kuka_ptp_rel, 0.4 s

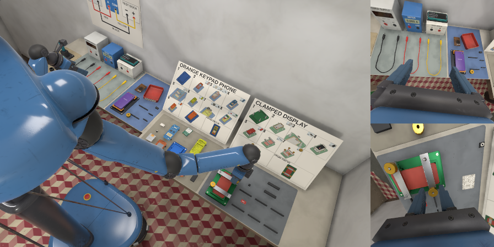R joints 47 34 63 0 -97 46, 459 -619 874, 0 0 -100, 100 -5 0, 35. L joints 29 -5 138 22 -98 154, 452 328 1029, 64 -7 -77, -11 -99 0, 94. Torso joints 713. Base. Camera -91 -599 1879, 54 27 -80, 54 -84 8

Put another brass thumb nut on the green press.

R: PTP_REL {A1 -6.54, A2 -9.74, A3 18.76, A4 0.05, A5 -8.68, A6 -21.31}
R: GRIP(31.6)
L: PTP_REL {A1 -0.21, A2 -0.02, A3 0.08, A4 -0.16, A5 0.01, A6 0.12}
